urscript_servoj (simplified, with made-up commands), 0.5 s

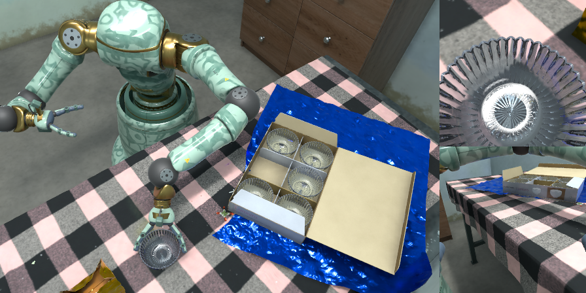R joints 50 37 -12 115 128 -79 39, 385 -71 118, -24 97 -7, 97 24 4, 83, tips 0 -50 96, 0 49 97. L joints -58 135 71 89 54 -54 159, 643 214 37, 74 10 -67, 14 -99 0, 83, tips 0 54 94, 0 -54 94. Torso joints 46. Camera 906 357 796, -60 -6 -80, -17 98 5
right: servoj([0.8777, 0.6406, -0.2093, 2.0015, 2.2298, -1.3816, 0.6873])
right: rq_move(0)
right: set_thumb([0.000, -0.050, 0.096])
right: set_index([0.000, 0.049, 0.097])
left: servoj([-1.0115, 2.3569, 1.2311, 1.5562, 0.9397, -0.9354, 2.7824])
left: rq_move(0)
left: set_thumb([0.000, 0.054, 0.094])
left: set_index([0.000, -0.054, 0.094])
set_torso([0.046])

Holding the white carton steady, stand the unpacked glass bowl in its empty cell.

right: servoj([0.8782, 0.6402, -0.2097, 2.0005, 2.2296, -1.3819, 0.6871])
left: servoj([-1.0117, 2.3573, 1.2310, 1.5551, 0.9403, -0.9352, 2.7817])
left: rq_move(23)
left: set_thumb([0.000, 0.043, 0.098])
left: set_index([0.000, -0.039, 0.100])
